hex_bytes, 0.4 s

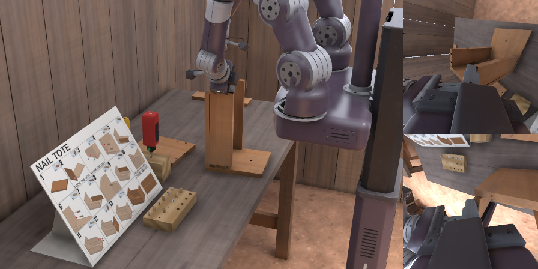R 40 602 1652, -7 86 -50, 11 51 85, 0. L 88 602 1642, 29 63 72, -24 78 -58, 0. Base. Camera 1663, 0 42 91, 100 0 0

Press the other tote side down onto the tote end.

7C6801807800800800FFF83F7FD806800800800FFD800800800
